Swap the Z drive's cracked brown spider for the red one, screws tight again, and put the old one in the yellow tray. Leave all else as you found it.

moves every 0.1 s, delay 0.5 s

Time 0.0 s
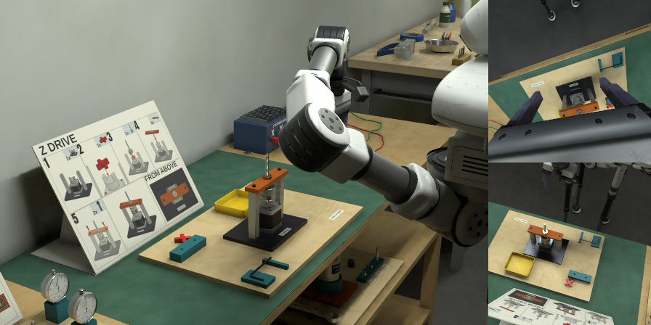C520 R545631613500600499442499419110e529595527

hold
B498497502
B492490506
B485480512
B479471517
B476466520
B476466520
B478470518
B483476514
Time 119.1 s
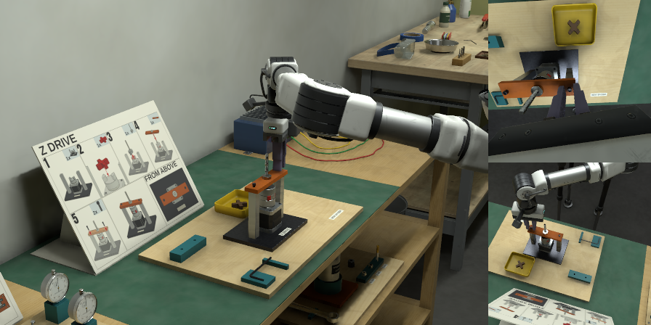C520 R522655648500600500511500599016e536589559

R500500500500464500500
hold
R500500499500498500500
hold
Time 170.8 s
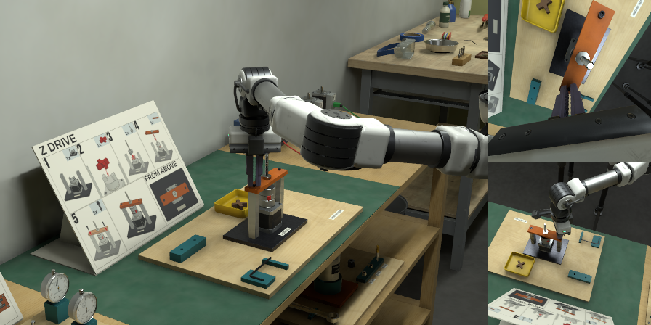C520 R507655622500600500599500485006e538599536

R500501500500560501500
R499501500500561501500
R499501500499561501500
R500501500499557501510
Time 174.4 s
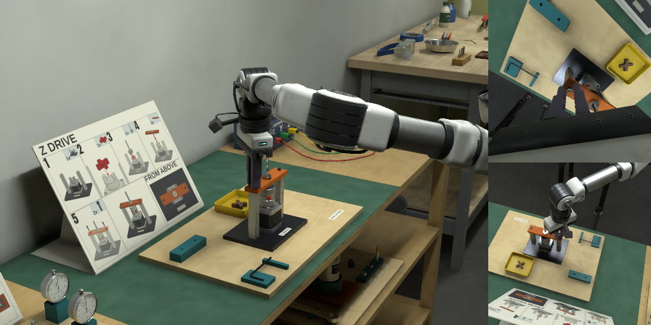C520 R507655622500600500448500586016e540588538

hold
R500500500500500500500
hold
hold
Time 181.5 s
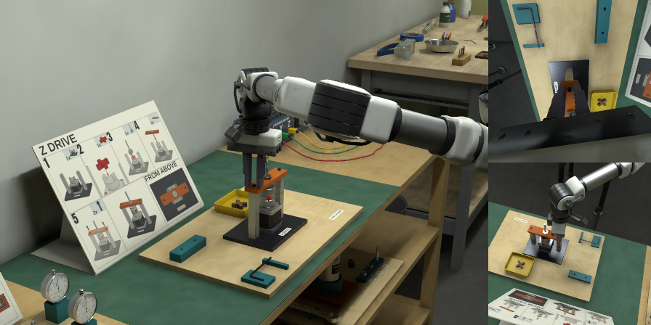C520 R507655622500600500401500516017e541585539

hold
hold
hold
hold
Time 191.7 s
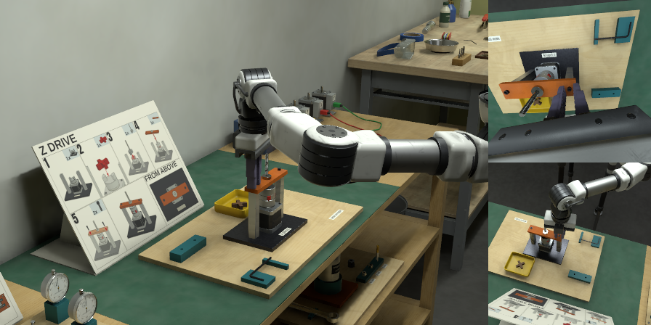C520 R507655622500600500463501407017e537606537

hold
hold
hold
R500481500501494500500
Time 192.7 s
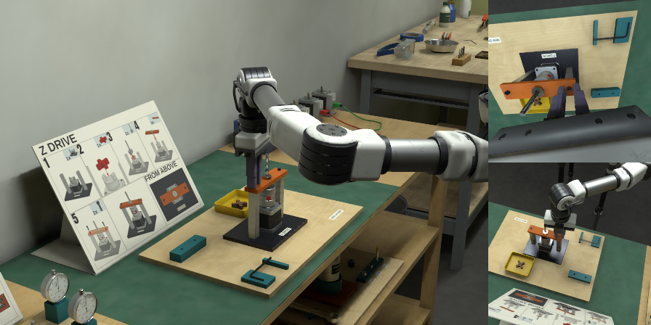C520 R506650622500600501469501405016e537601537

R489485490504460501500
R488494488504460502500
R488502486503460503500
R490508486503461503500
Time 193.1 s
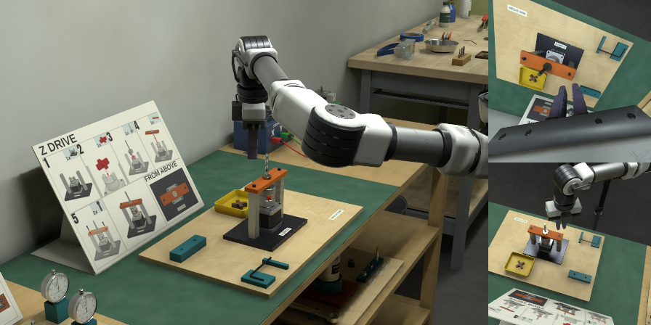C520 R504633620498600507526507404012e539594534

R492513487503461503500
R493515488502460504500
R495515489501460504500
R496515489501460504500
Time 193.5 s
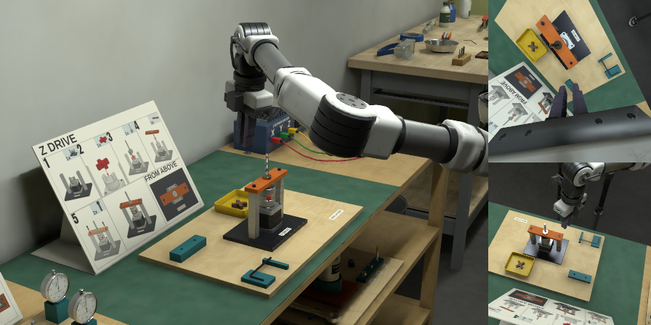C520 R500630616491599509570513430012e542589529

R497516489500460504500
R498516489499460504500
R499516490498460504500
R501516491498460504500e495500513
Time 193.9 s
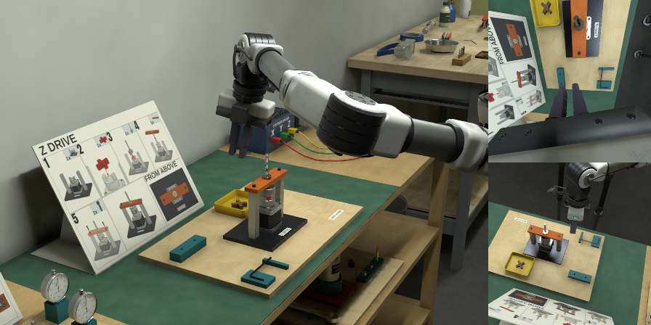C520 R497636610480598502597520488012e544587526

R501516490498460503500
R502517490497460503500
R503517490496460502500
R505517491496460502500
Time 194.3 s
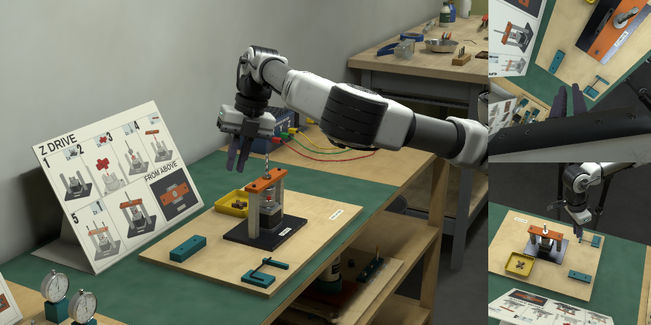C520 R496643605477596488586526543012e544584529

R505517491496460501500
R506518491496460501500
R507519492496460500500
R508520493496460499500
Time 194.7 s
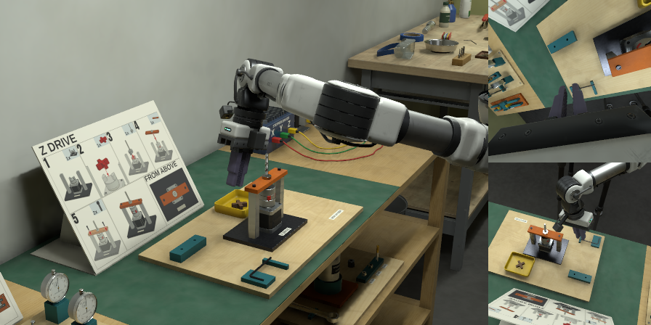C520 R496649601483595473552532579012e542585535

R509521493495460498500
R511524493496460498500
R512526493496461498500e498509499
R514530492497462497500e499509495
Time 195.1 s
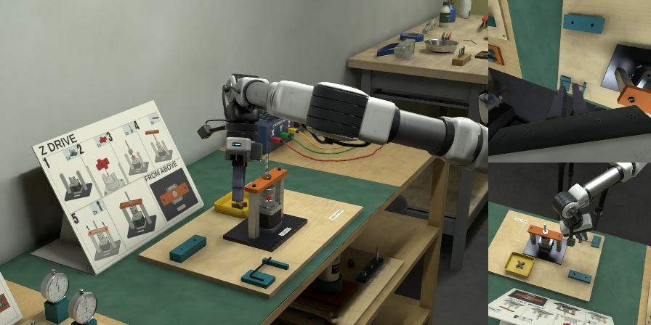C520 R499656598501593462499538593012e539589541

R515531493498466497500
R514529493499477498500
R511523494499488499500
R507513497
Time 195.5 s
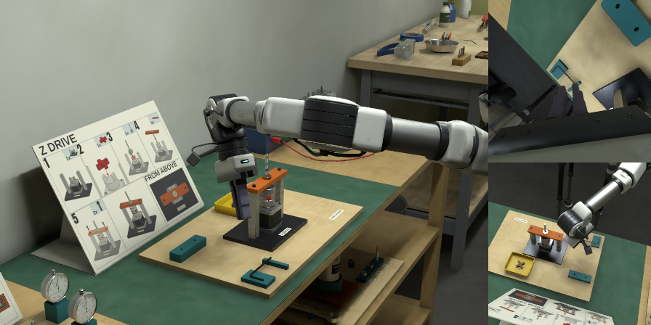C520 R504668594528589465444545570012e537595542

hold
hold
hold
R503508498
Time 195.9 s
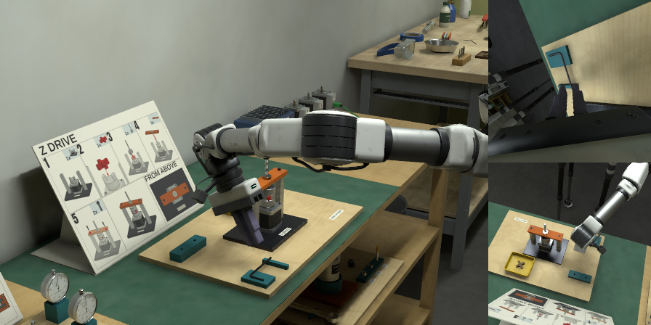C520 R509678592541588475425548546012e537600537

R507515495
R508515495
R505511497500500500488
R503506499
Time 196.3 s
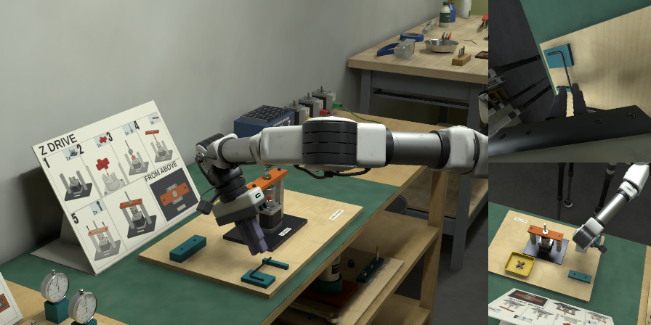C520 R510681591542588475424548544012e537601537

hold
R500500500
hold
hold
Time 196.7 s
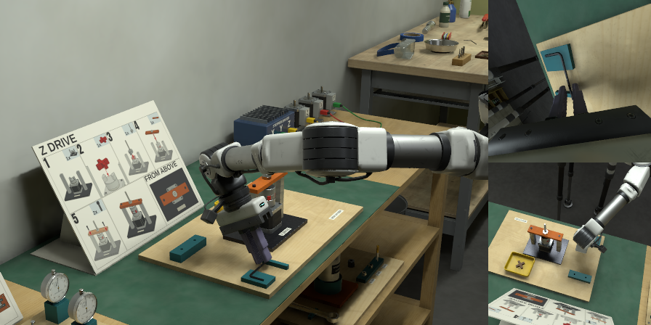C520 R513686589542587475424548544012e537603535

R500497500
R501483501501500501500
R501467503501501502500
R504457508503504505500
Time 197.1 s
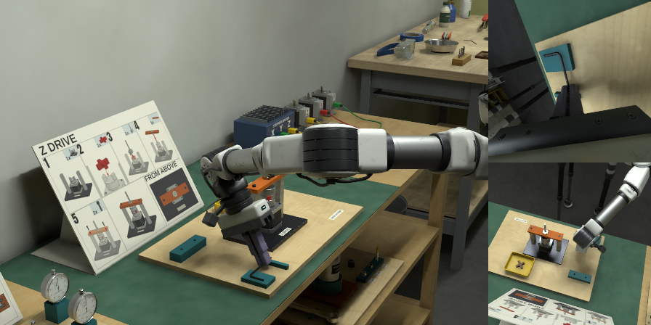C520 R513687589542587475424549544003e537603535

R507455516505508507500
R510457523508511511500
R513460527511513514500
R516464530514516515500e511486484
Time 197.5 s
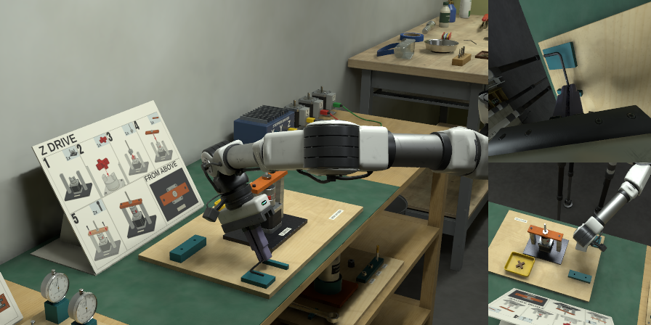C520 R513680590540588476424547545003e539599534

R517467531516517516500e508501480
R517472531518518515500e509502479
R517475530519518514500e510500480
R517478528520518513500e510506477
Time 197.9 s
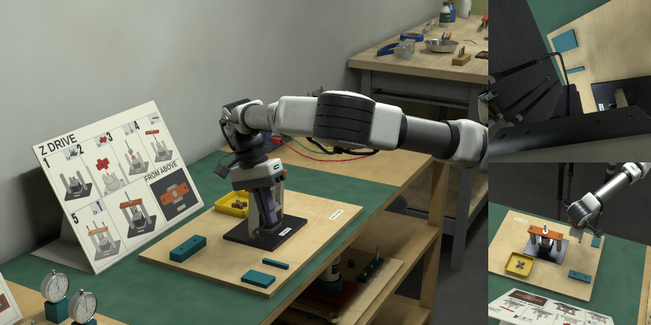C520 R518659600519597483427525564003e543585530

R516480527520518512500e508513477
R515483526521518510500
R514485527522518509500
R513487528523518508500
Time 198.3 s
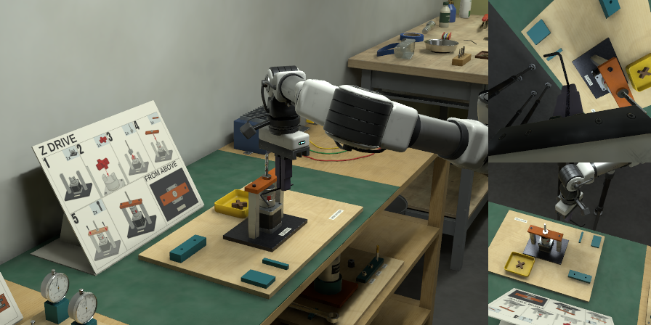C520 R524649612497600504442495582003e547585522

R513489530524518506500
R513493535524518504500
R512496540523517503500
R510504540517513502500
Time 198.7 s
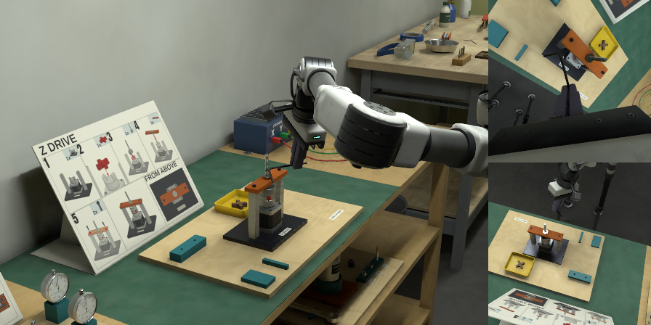C520 R532641625487590541472457586003e550592513

R507510536511509501500
R504515524506505500500
R502516512
R501511504
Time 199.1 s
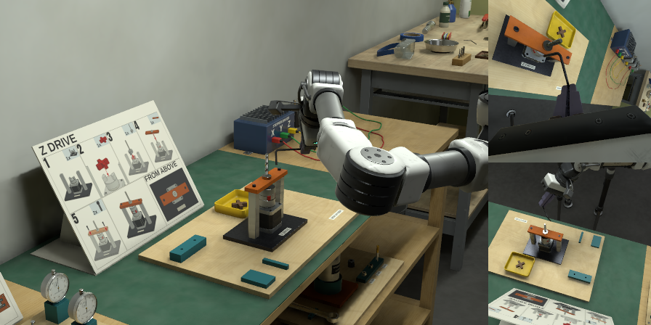C520 R536638639495573568494432573003e549611510

hold
hold
hold
R499504500500499500500
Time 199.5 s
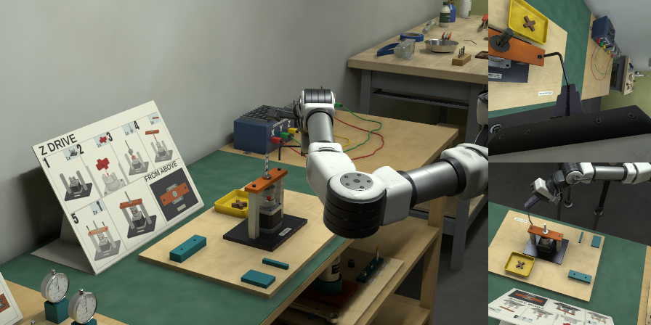C520 R538644650501566575501425566003e545620516

R499508501
R500507501500499499500
R500505500
R500503500
R500502501
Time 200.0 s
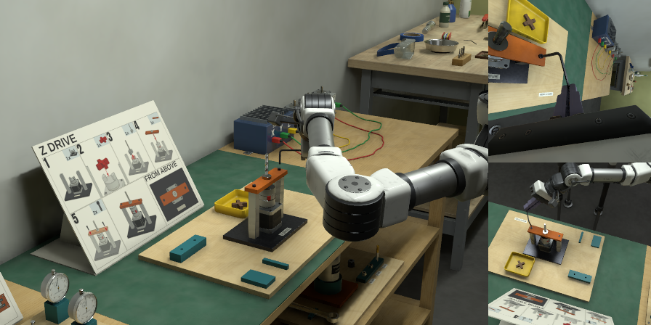C520 R538645650500566575500425566003e545621516

R500501502
R500501502501500500500
R500501500506500500500
R500500497511500500500
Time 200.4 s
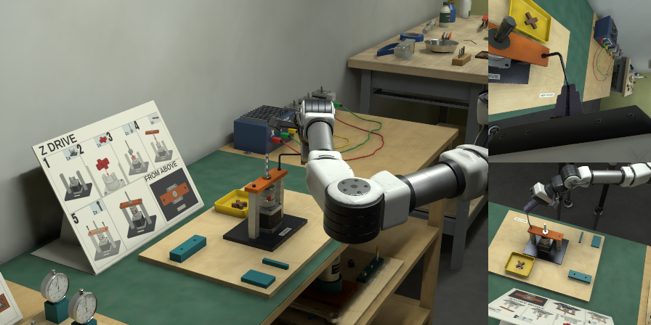C520 R538648650500566575500425566003e545622516

R500499496514501500500
R500499496514500500500
R500500497509500500500
hold
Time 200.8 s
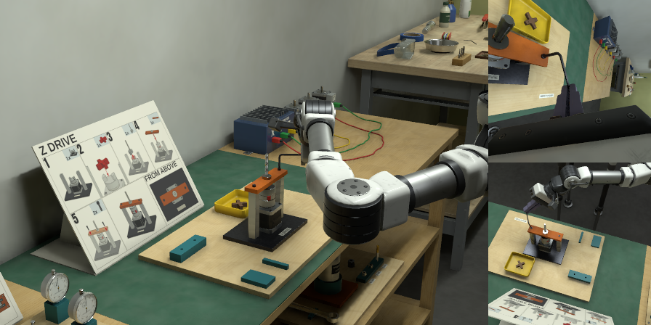C520 R538648650499563577499423563003e546624516

hold
hold
R500497500
R500494500499500500500
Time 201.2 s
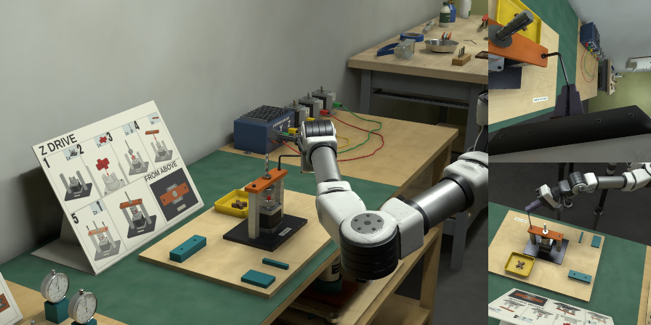C520 R538648649500548588500412548003e553636510

R500495501494500500500
R500498503489500500500
R500499504486500500500
R500500503487500500500
R500500502492500500500
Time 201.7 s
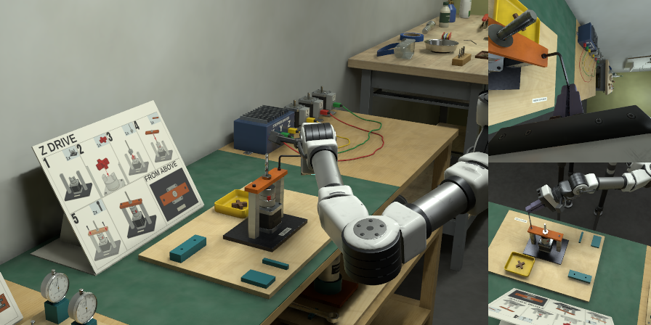C520 R538647649500548587500413548003e552635510

R501500501497500500500
hold
hold
R499502499
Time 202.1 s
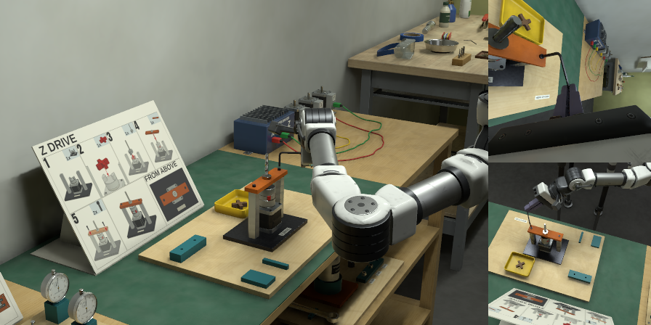C520 R538646650500562579500421562003e546623516

R499503499
R500504499
R500504500
hold
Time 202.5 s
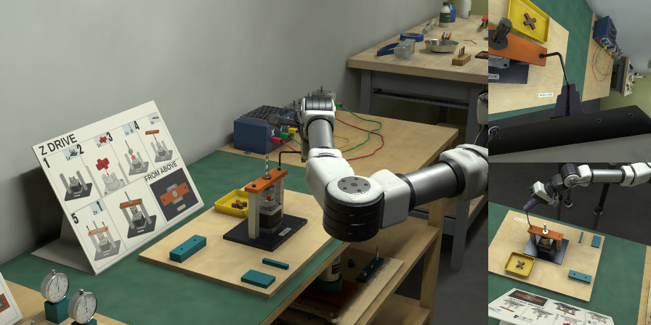C520 R539646650500566576500424566003e545621517

R500501501
R500501502
R500501502
R500501500505500499500
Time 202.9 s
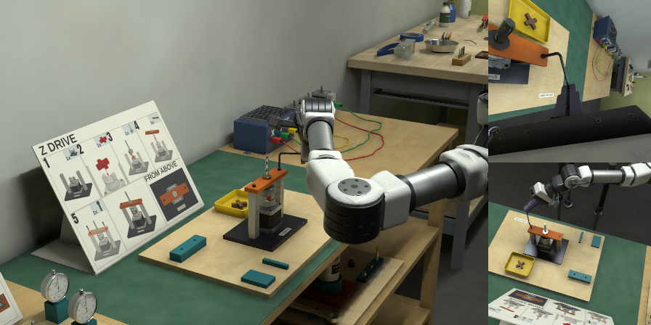C520 R538647650500565576500424565003e546622516

R500500497511500500500
R500499496514500500500
R500499496514500500500
R500500497509500500500
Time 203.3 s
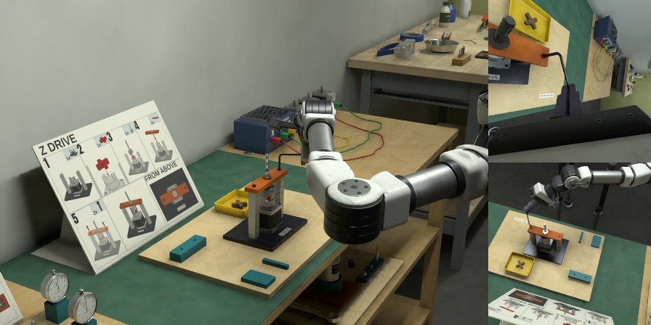C520 R538648650500565576500424565003e545622517

hold
R500501500
hold
hold
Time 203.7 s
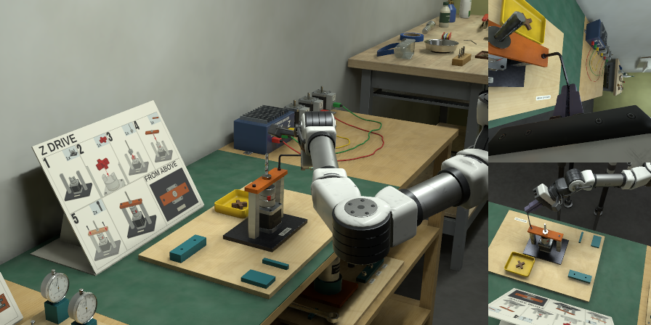C520 R538648649500553585499415553003e552634511

hold
R499501495499507500500
R499501491499514500500
R498501489500518500500
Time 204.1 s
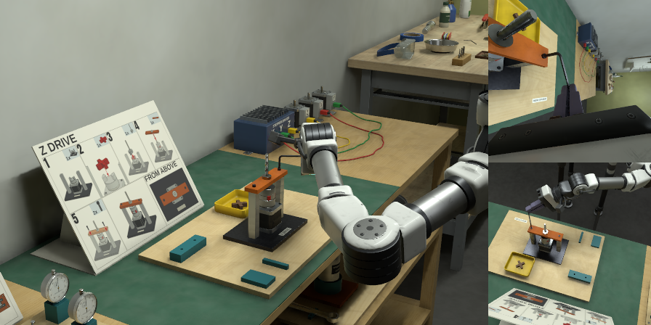C520 R538648649500548587500413548003e553636510

R497501490500518500500
R496501490499517500500
R495501490499518501500
R495501490499518501500
R494501490500517501500
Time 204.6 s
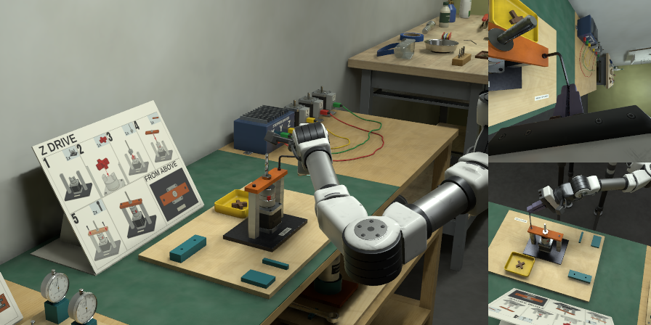C520 R539648646512549586506413548003e553639510

R494501491500516501500
R494501492500515501500
R494501493500513501500
R494501494500510501500
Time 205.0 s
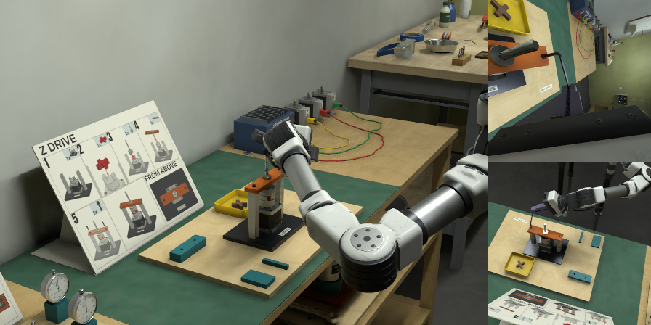C520 R538648642535548580518412545003e551643516

hold
R497501498500502501500
hold
hold
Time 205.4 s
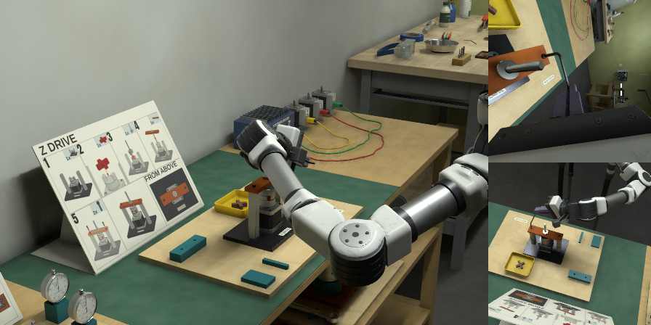C520 R536648639553548570528412539003e547642522

R500501502500494501500
R502501505499487501500
R502501506500486501500
R501501505500489500500
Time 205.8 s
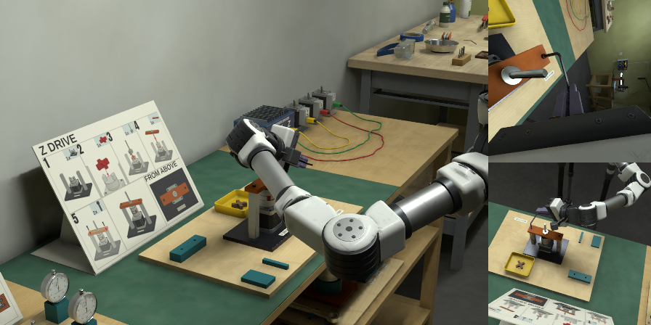C520 R536648638558548566530412537003e546642523

R500501503500494500500
hold
hold
R498499500
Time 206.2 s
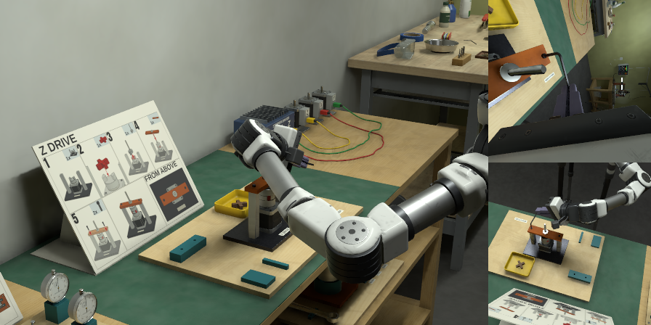C520 R536648639549549572527413541003e549642519

R499496500
R499493501
R499492501
R500495500
hold
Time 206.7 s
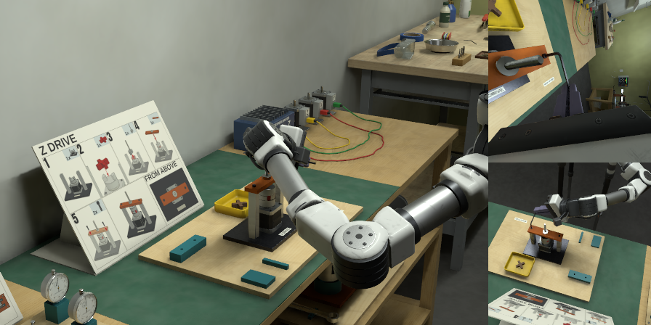C520 R537648640545548575524412542003e550642518

hold
hold
R500500500
R500497500500499500500
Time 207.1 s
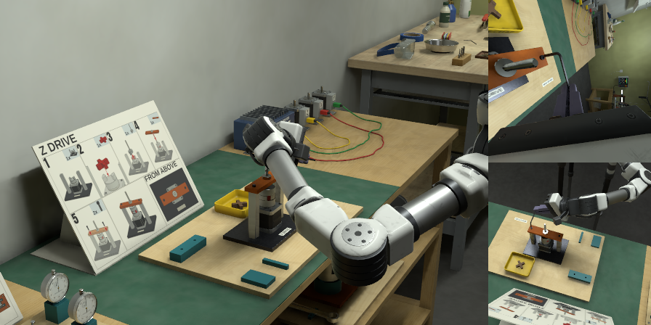C520 R537645640544549576524413542003e549641518

R499482498499497501500
R496467494497493501500
R491463486495486502500
R485470479493480502500
R480487474491476502500
R478505473490475502500e520471470
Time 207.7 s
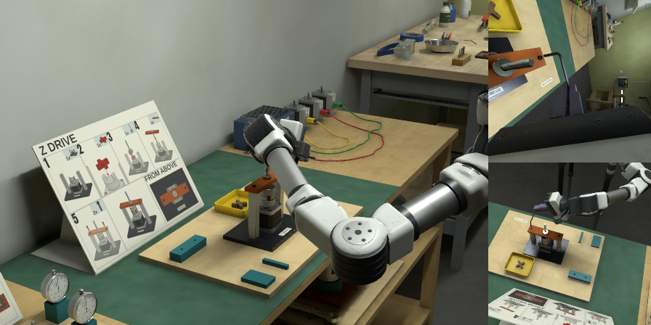C520 R536642640542549576523413543003e549639517

R480523478492479501500e518483477
R484533485494484500500e513492485
R491532492496491500500
R496524496498496501500
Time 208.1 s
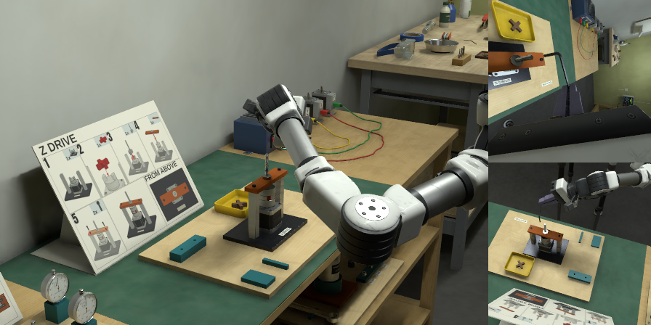C520 R530630632519558579512419557003e552623506

R499514499
hold
R500500500
hold
